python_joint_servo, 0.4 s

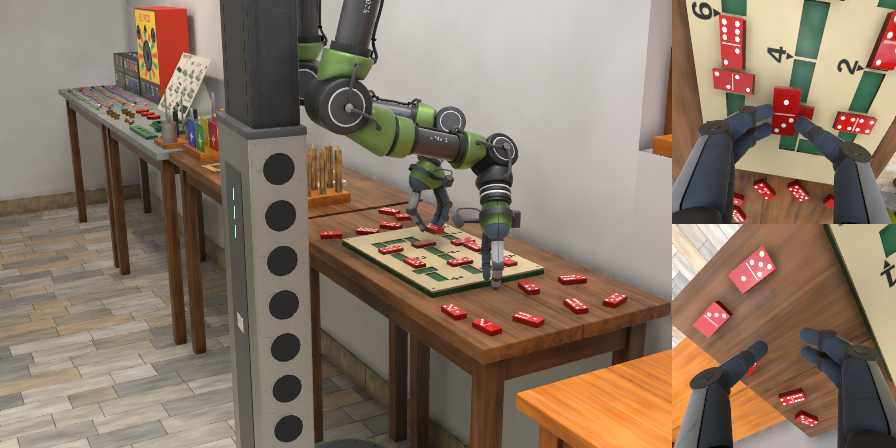R joints 1 -23 98 -36 -92 -62, 259 -291 868, 1 0 -100, 42 91 0, 35, tips 0 -27 145, 12 26 147, -12 26 147. L joints -24 -9 88 22 -108 34, 307 77 870, 7 -3 -100, -98 -16 -7, 22, tips 0 20 145, 12 -19 147, -12 -20 147. Torso joints 834. Base. Camera -585 -1649 1452, 34 90 -29, 93 -36 -2
right.servo_j([0.026, -0.409, 1.716, -0.635, -1.610, -1.088])
right.gripper.move(0.035)
right.move_thumb(0.000, -0.027, 0.145)
right.move_index(0.012, 0.026, 0.147)
right.move_middle(-0.012, 0.026, 0.147)
left.servo_j([-0.422, -0.158, 1.537, 0.379, -1.889, 0.593])
left.gripper.move(0.022)
left.move_thumb(0.000, 0.020, 0.145)
left.move_index(0.012, -0.019, 0.147)
left.move_middle(-0.012, -0.020, 0.147)
torso.move(0.834)
base.move(0.000, 0.000, 0.000)

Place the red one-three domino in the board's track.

right.servo_j([0.479, -0.375, 1.680, -0.551, -1.747, -0.884])
right.gripper.move(0.036)
right.move_thumb(0.000, -0.026, 0.145)
right.move_middle(-0.012, 0.025, 0.147)
left.servo_j([-0.725, 0.115, 1.213, 0.514, -1.804, 0.838])
left.gripper.move(0.007)
left.move_thumb(0.000, 0.012, 0.142)
left.move_index(0.012, -0.011, 0.145)
left.move_middle(-0.012, -0.013, 0.144)
